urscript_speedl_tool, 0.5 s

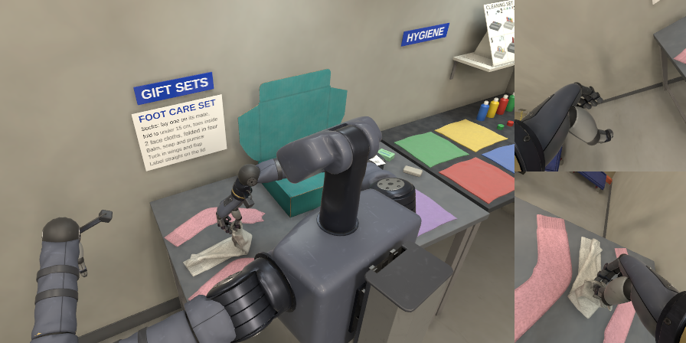R -113 897 917, 18 98 2, -98 18 -12, 1, tips 17 43 122, 21 60 125, 4 59 124, -12 54 122, -28 57 109. L -498 740 640, 0 100 0, 69 0 -72, 60, tips 15 -10 124, 21 -84 126, 4 -85 125, -13 -85 122, -28 -87 109. Base. Camera 1809, -2 58 81, 100 3 0

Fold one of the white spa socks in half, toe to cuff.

speedl(in_tool([0.013, 0.064, 0.005, 0.00, 0.00, 0.00]), a=5) # right
rq_move(255) # right
set_thumb([0.000, 0.000, 0.000]) # right
set_index([0.000, 0.000, 0.000]) # right
set_middle([0.000, 0.000, 0.000]) # right
set_ring([0.000, 0.000, 0.000]) # right
set_little([0.000, 0.000, 0.000]) # right
speedl(in_tool([0.000, 0.000, 0.000, 0.00, 0.00, 0.00]), a=5) # left
rq_move(95) # left
set_thumb([0.000, 0.000, 0.000]) # left
set_index([0.000, 0.000, 0.000]) # left
set_middle([0.000, 0.000, 0.000]) # left
set_ring([0.000, 0.000, 0.000]) # left
set_little([0.000, 0.000, 0.000]) # left
set_base([0.000, 0.000, 0.000])
